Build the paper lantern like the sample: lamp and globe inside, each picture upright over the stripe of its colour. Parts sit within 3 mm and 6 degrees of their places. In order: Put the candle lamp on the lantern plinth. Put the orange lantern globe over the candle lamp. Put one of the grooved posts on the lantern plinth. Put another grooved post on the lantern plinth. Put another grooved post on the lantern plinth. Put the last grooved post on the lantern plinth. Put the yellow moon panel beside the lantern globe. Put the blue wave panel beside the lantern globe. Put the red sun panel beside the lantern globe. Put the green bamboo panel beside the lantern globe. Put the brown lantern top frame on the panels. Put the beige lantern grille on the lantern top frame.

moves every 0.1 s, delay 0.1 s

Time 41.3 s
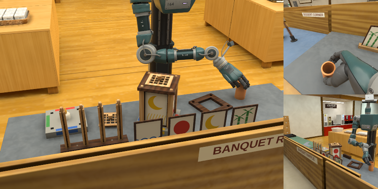C531 R628678577558579522538498407052t515512625i523581626m506576625r490540566l479540560e508648602

R500493501i500495500
R500486501i500494500
R500474500i500495500e502496490
R500462499i500494500e504495486
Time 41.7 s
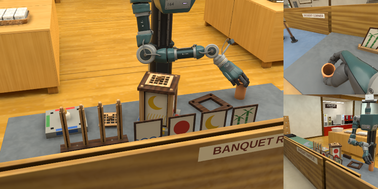C531 R628674578558579522538499407049t515511625i523575626m506576625r490540566l479540560e508648602

R498449496500501500500i500494500e506494484
R495439494i500494500e510492483
R492434491500502500500i500494500e511489480
R488435487500503500500i500494500e512487478
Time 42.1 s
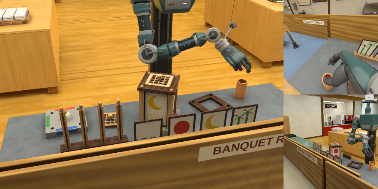C531 R626650575558578522537498407045t515512625i523567626m506576625r490540566l479540560e511645595

R482438481501504500500i500494500e510486476
R477441477501504500500i500494500e508485475
R471447472500505500500i500494500e499481469
R466453468499507500500i500494500e483470454
